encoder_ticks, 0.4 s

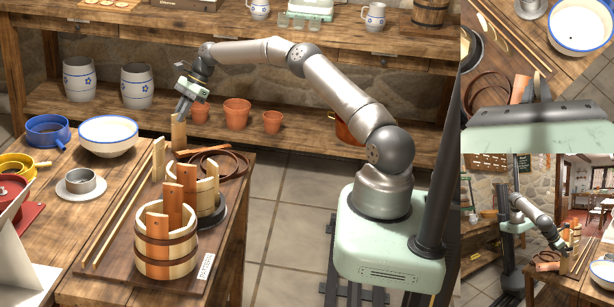R joints 53 72 40 45 -5 67 -87, 670 -354 137, 35 42 -84, 77 -63 0, 11. Torso joints 501. Base. Camera 187 1356 1042, 15 -85 -50, -98 -20 4
2649,2862,2498,2565,1995,2814,1055,11,501,0,0,2048

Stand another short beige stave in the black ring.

2651,2840,2501,2568,2000,2828,1065,0,501,0,0,2048
